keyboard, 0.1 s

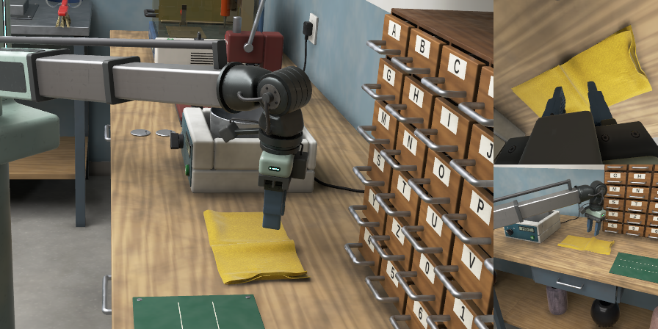R 77 527 1256, 0 99 12, -17 12 -98, 38. Camera 595, 2 33 94, 100 -6 0

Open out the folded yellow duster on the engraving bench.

> w27 k1 e5
